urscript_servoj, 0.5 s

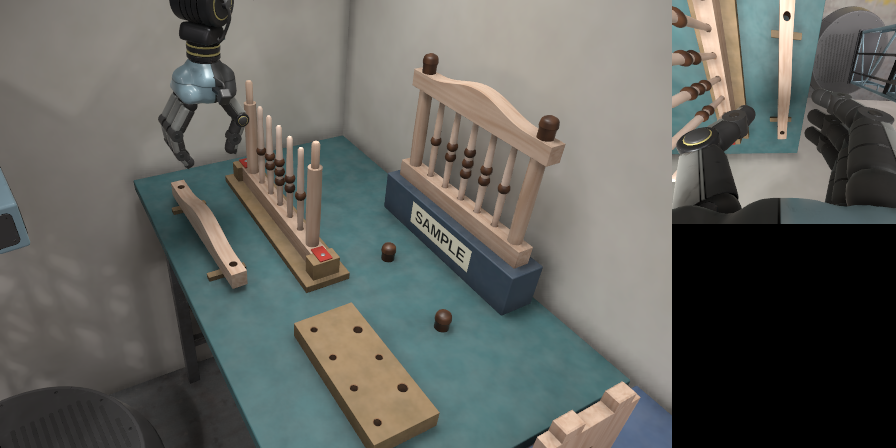R joints 50 27 58 129 -32 46 -144, 520 -5 235, -8 0 -100, -99 10 8, 72, tips 0 -52 176, 30 44 178, 0 43 178, -30 44 178. Torso joints 536. Base. Camera 146 -923 758, 49 64 -59, 81 -59 4
servoj([0.8727, 0.4737, 1.0141, 2.2444, -0.5553, 0.7965, -2.5143])
rq_move(134)
set_thumb([0.000, -0.052, 0.176])
set_index([0.030, 0.044, 0.178])
set_middle([0.000, 0.043, 0.178])
set_ring([-0.030, 0.044, 0.178])
set_torso([0.536])
set_base([0.000, 0.000, 0.0000])

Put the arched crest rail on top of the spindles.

servoj([0.6515, 0.6165, 0.7840, 2.3128, -0.7951, 0.5929, -2.2899])
rq_move(147)
set_thumb([0.000, -0.046, 0.176])
set_index([0.030, 0.043, 0.178])
set_middle([0.000, 0.042, 0.178])
set_ring([-0.030, 0.042, 0.178])
set_base([0.000, 0.000, 0.0004])
